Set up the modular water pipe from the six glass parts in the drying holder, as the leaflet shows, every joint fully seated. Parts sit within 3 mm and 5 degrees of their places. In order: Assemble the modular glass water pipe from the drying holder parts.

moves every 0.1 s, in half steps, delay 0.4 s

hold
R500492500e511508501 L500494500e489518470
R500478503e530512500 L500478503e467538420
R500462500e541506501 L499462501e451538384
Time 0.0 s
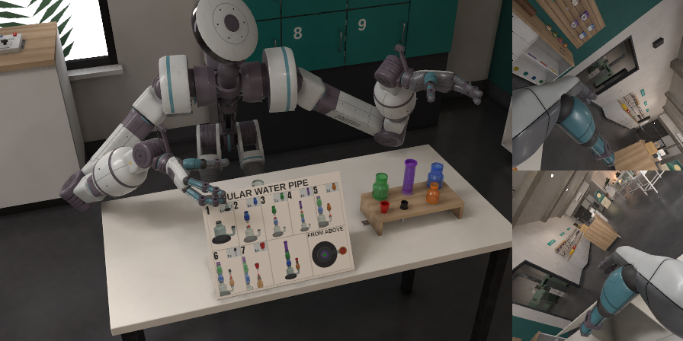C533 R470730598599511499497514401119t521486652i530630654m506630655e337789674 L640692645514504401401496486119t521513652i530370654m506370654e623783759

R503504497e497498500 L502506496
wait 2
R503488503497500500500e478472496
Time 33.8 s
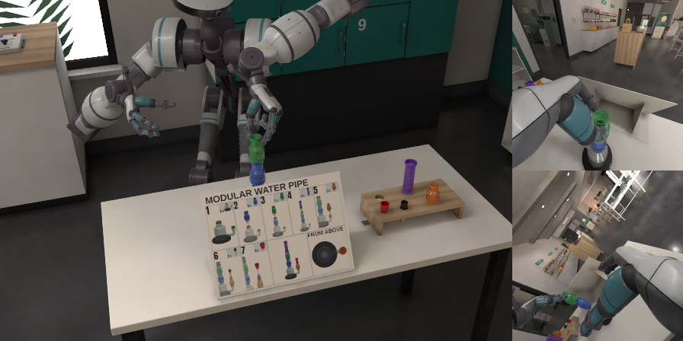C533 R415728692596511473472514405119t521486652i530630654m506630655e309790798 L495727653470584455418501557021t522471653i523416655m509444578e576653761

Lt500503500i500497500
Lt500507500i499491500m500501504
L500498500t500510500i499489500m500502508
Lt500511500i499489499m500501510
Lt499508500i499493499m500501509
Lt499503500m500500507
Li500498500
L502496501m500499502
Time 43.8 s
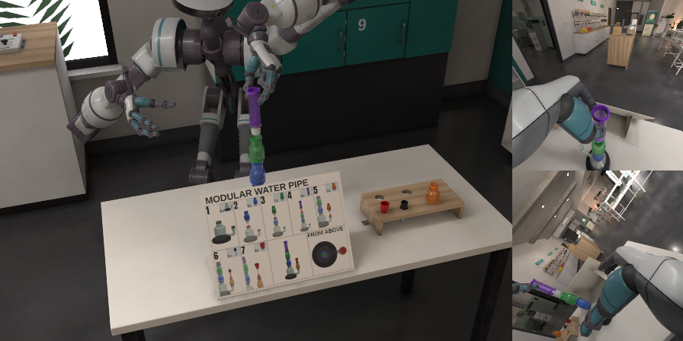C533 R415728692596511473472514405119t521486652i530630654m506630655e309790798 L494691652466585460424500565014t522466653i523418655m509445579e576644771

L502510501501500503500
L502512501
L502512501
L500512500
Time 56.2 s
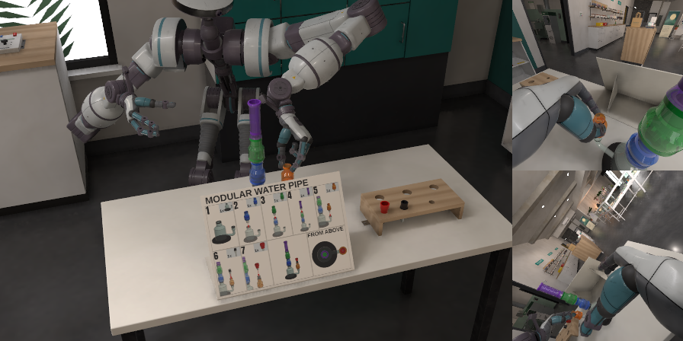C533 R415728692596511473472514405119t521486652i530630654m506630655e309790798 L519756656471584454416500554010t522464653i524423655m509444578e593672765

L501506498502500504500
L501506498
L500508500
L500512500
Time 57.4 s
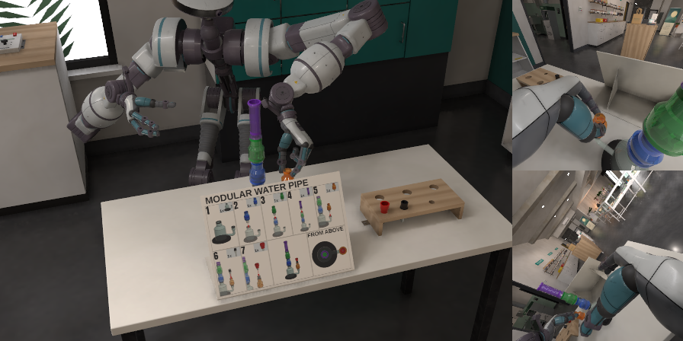C533 R415728692596511473472514405119t521486652i530630654m506630655e309790798 L519761656468583455416497554010t522464653i524423655m509444578e594675764

hold
L500502500
Lt501492498i500507498
L500500500t500497499i500502499
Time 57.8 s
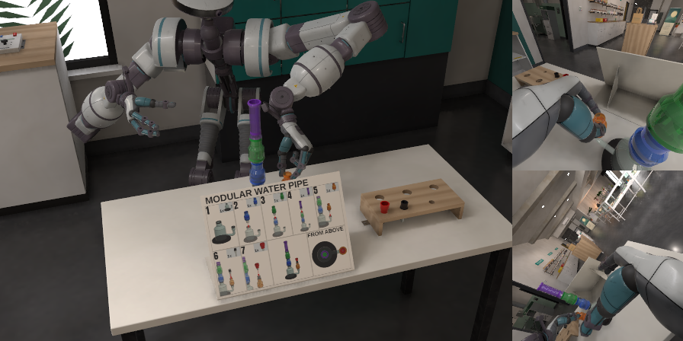C533 R415728692596511473472514405119t521486652i530630654m506630655e309790798 L519763656468583454416498554010t522464653i524423655m509444578e594675763

L500498500t500501500i500499500
hold
Lt500501500
Lt500501500i500499500
Lt500503500i500497500
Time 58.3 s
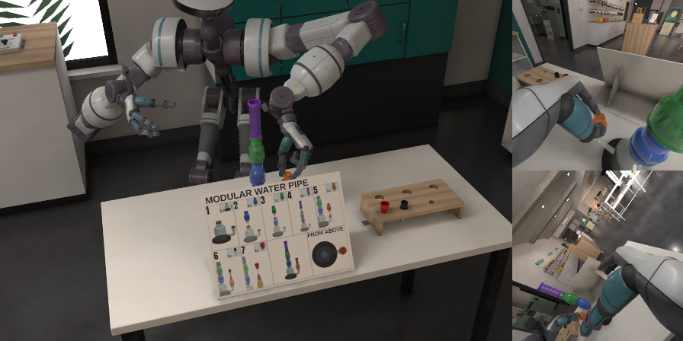C533 R415728692596511473472514405119t521486652i530630654m506630655e309790798 L519763656468583455416497554011t522464653i524421655m509444578e594675763

Lt500507500i499493500m500501504
Lt500509500i499490500m500502509
Lt500510500i498489500m500501510
Lm500501509
Li499496500m500500506
hold
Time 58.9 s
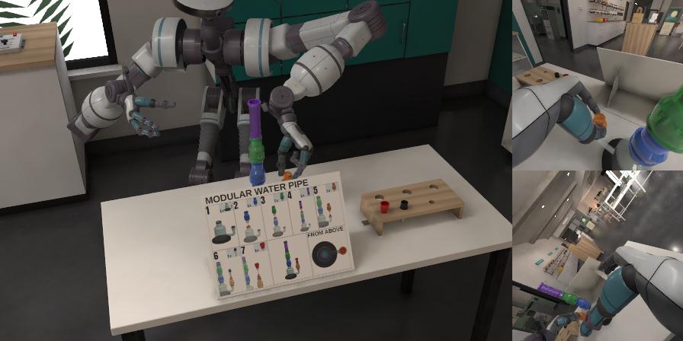C533 R415728692596511473472514405119t521486652i530630654m506630655e309790798 L519763656468583455416497554019t522470654i523416655m509445580e594675764

L501498503
L506484509m500500501
L517470514
L545464511500496500500e528502544
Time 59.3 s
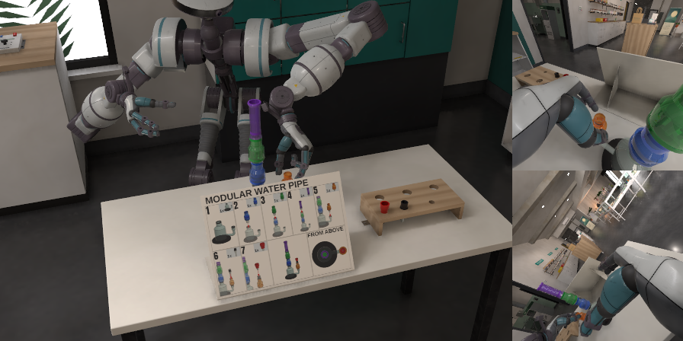C533 R415728692596511473472514405119t521486652i530630654m506630655e309790798 L519763656468583455416497554031t522478653i522407655m509446591e594675764

L574470505500494500500
L594482496501494498500
L606494490501494498500
L610502488500492500500
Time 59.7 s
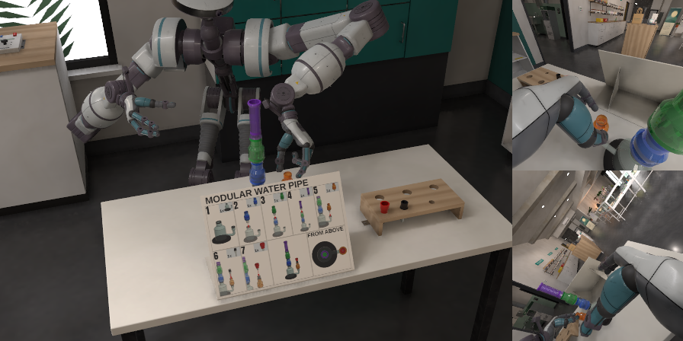C533 R415728692596511473472514405119t521486652i530630654m506630655e309790798 L522759658469583454416498554031t522478653i522407655m509446592e598675769

L610506488498492499500
L608508487499492497500
L608510484499492497500
L608514484498494499500
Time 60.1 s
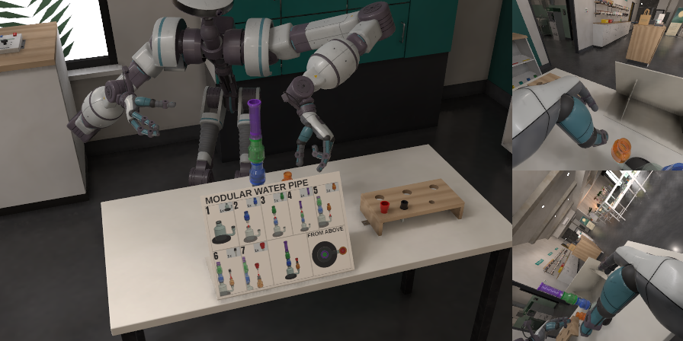C533 R415728692596511473472514405119t521486652i530630654m506630655e309790798 L543756657471584453413498549031t522478653i522407655m509446592e608685782

L608518484498494499500
L608520484498492499500
L604520481498492499500
L604524481499492497500
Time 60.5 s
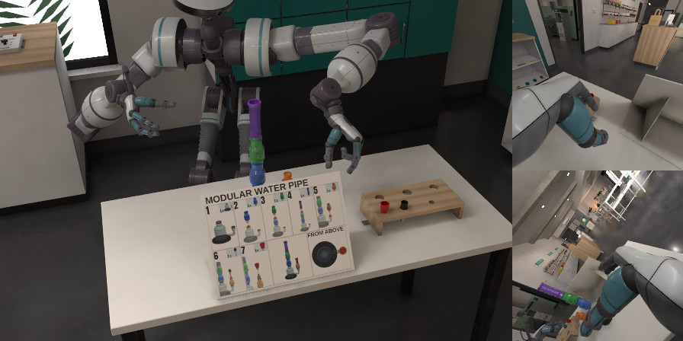C533 R415728692596511473472514405119t521486652i530630654m506630655e309790798 L563757654474584452411498545031t522478653i522407655m509446592e613695790

L604528479499492497500
L599532478499492497500
L591536477498492499500
L567538480498494499500
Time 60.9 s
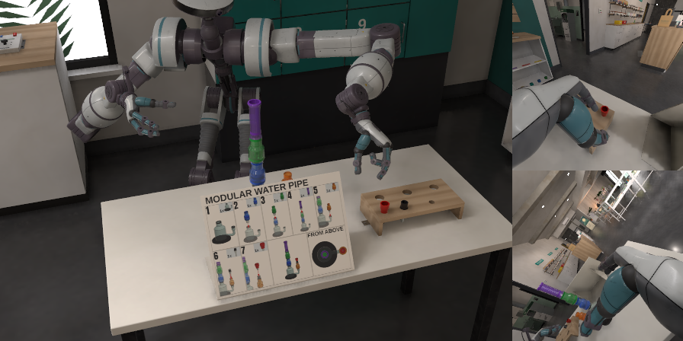C533 R415728692596511473472514405119t521486652i530630654m506630655e309790798 L587761651476584451409498541031t522478653i522407655m509446592e617707796

L538536483498494499500
L516522491
L502508497
hold
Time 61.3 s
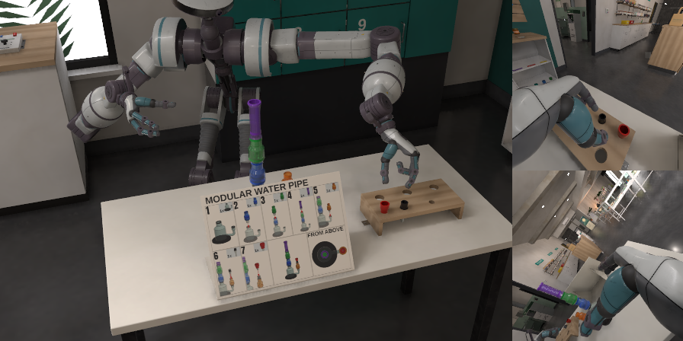C533 R415728692596511473472514405119t521486652i530630654m506630655e309790798 L608768646479584450407499537031t522478653i522407655m509446592e618709796

hold
L497510493t499497500i500502500
L495522487t499494500i500505500
L494528481
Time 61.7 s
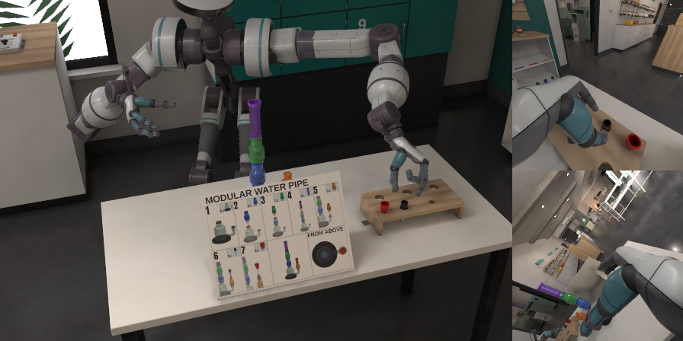C533 R415728692596511473472514405119t521486652i530630654m506630655e309790798 L614773644481584449406500534031t522478653i522407655m509446592e616706793

L494528481t500496499
L494524484t500499500i500501500
L495518489t500498500i500503500
L497510493t501495499i501506499m500500498
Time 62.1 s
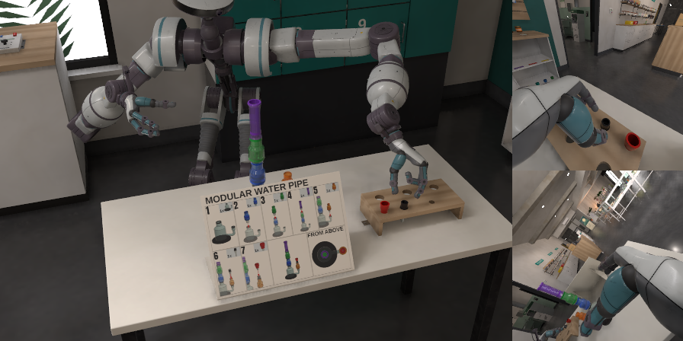C533 R415728692596511473472514405119t521486652i530630654m506630655e309790798 L613776642481584449406500534026t521474653i522410655m509446592e615703789

Lt501500500i500501500m500500501
Lt500501500
hold
Lt499500500i500501500
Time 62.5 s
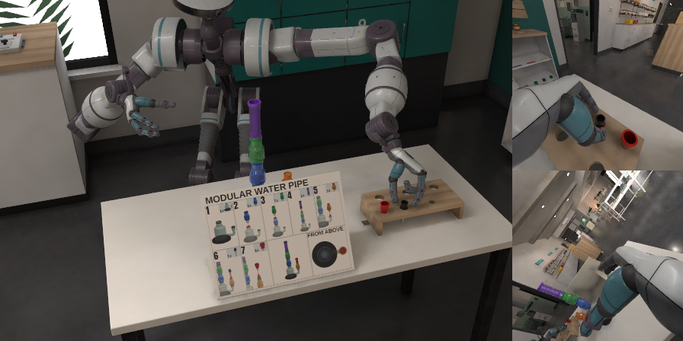C533 R415728692596511473472514405119t521486652i530630654m506630655e309790798 L612781639481584449406500534022t521472653i522412655m509446592e612700784

Lt500496500i501505500
Lt500492500i501509500
Lt500489500i501511500
Lt500489500i501510500
Lt500495500i501505500
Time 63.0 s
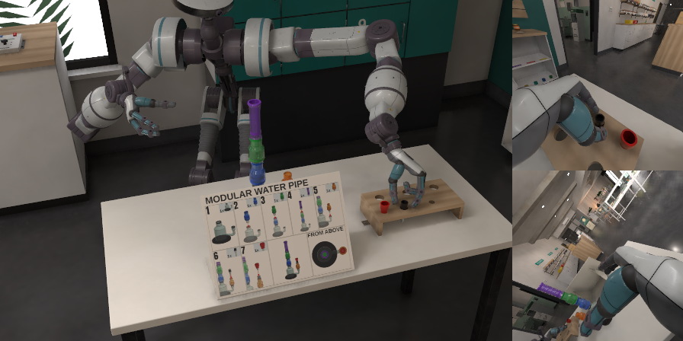C533 R415728692596511473472514405119t521486652i530630654m506630655e309790798 L612782639481584449406500534021t521471653i522413655m509446593e612700784

Lt500500499m500499499
Lt501496498i501507497m500500497
Lt501491497i501511496m500501496
Lt501489497i501511496m500501496
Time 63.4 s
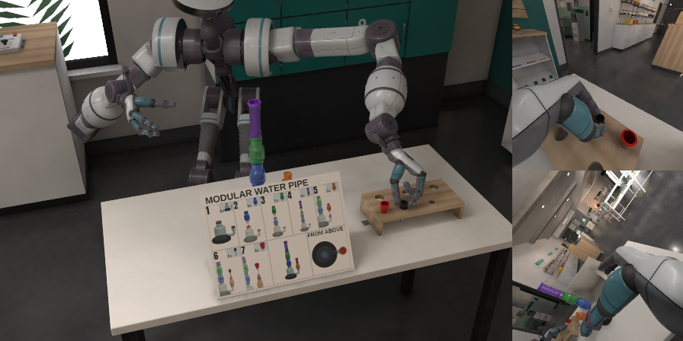C533 R415728692596511473472514405119t521486652i530630654m506630655e309790798 L612781639481584449406500534007t521462654i523423656m509446593e612700784

Lm500500496
Lm500500496
Lm500500496
Lm500500496
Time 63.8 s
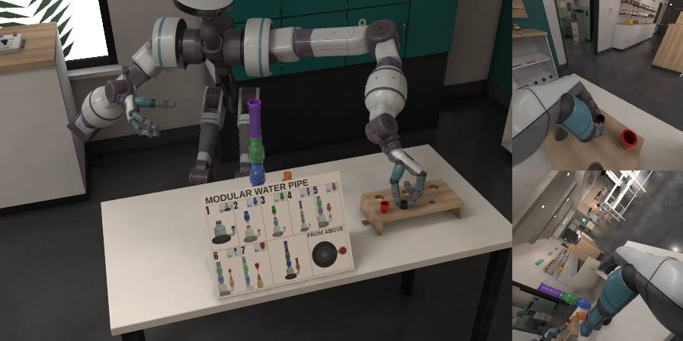C533 R415728692596511473472514405119t521486652i530630654m506630655e309790798 L612782639481584449406500534006t521462653i524425654m509446590e612700784

hold
L500496500m500500496
L500484500
L500470500
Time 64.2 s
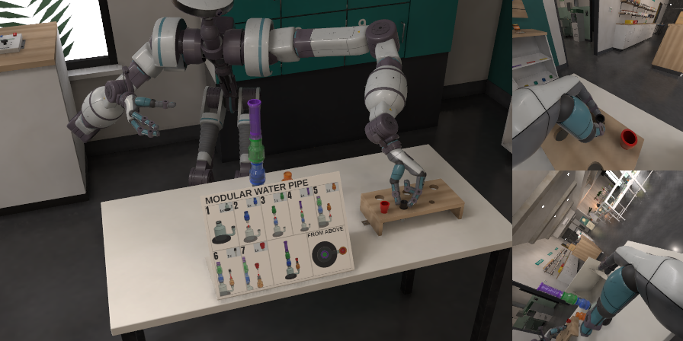C533 R415728692596511473472514405119t521486652i530630654m506630655e309790798 L612782639481584449406500534006t521462653i524425654m509446585e612700784

L500458500t502489497m500499498
L501450503
L500446500
L497446501m500499499
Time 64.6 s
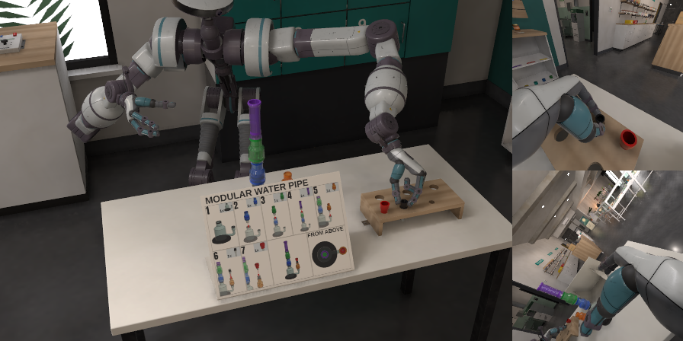C533 R415728692596511473472514405119t521486652i530630654m506630655e309790798 L612779639481584449406500534006t521462653i524425654m509446581e613700785

L484440502
L469436506
L443436509
L421442514
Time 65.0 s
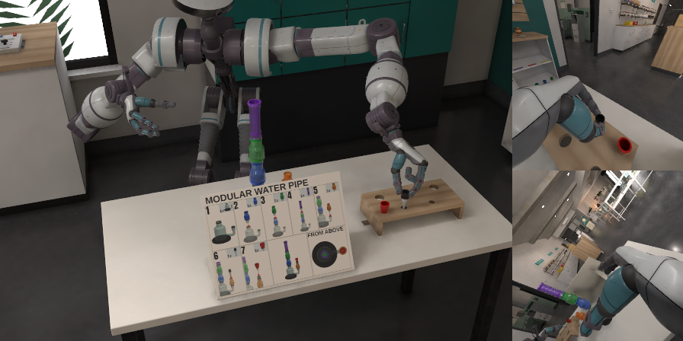C533 R415728692596511473472514405119t521486652i530630654m506630655e309790798 L612769639481584449406500534006t522461653i524424654m509445579e614699788

L407450516
L403458519
L400464519
L397468520
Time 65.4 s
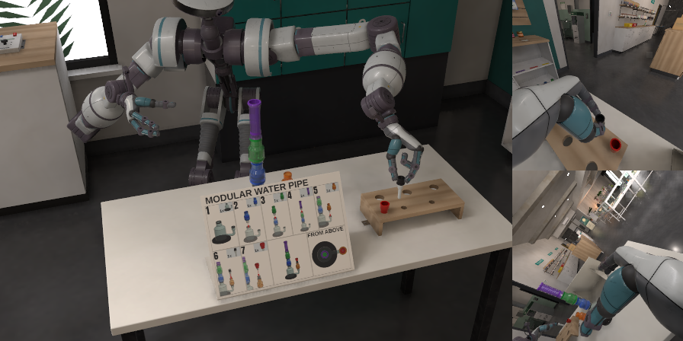C533 R415728692596511473472514405119t521486652i530630654m506630655e309790798 L603755640481584448406500534007t522461653i524424654m509444579e613695789

L397472520503502499500
L396474519
L396478519e466442472
L394480520e463442470
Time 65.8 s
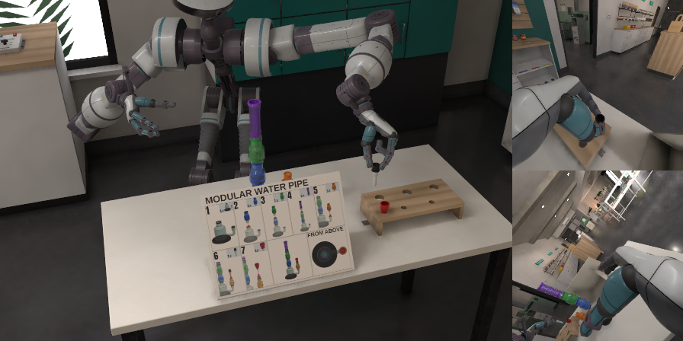C533 R415728692596511473472514405119t521486652i530630654m506630655e309790798 L582746644482583448406500534007t522461653i524424654m509444579e610687787

L394480520e459442467
L394482520
L394488520
L397492520
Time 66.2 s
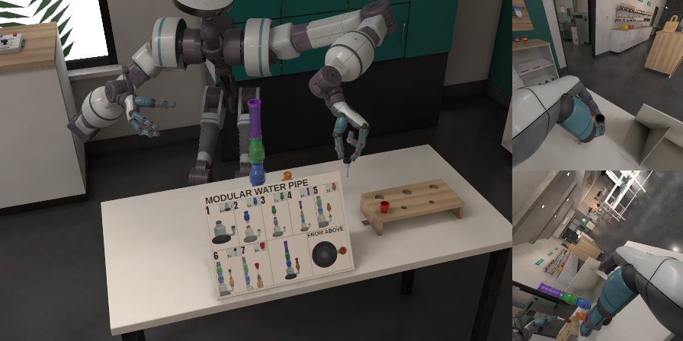C533 R415728692596511473472514405119t521486652i530630654m506630655e309791798 L560741649482584449406501534007t522461653i524424654m509444579e604676781

L401498517500502500500
L409504516
L433514513
L461518507
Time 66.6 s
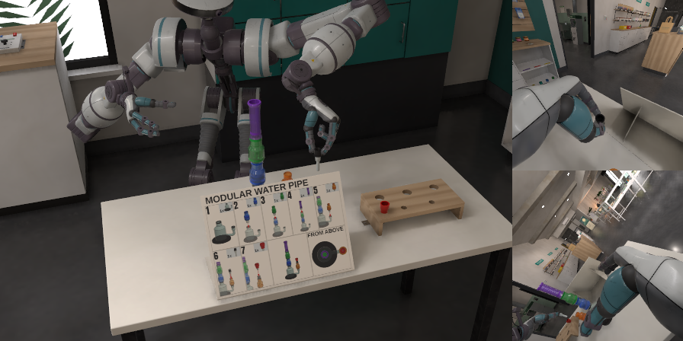C533 R415728692596511473472514405119t521486652i530630654m506630655e309790798 L537738653482584449406500534007t522461653i524424654m509444579e593664772

L485512504
L496504502
hold
hold
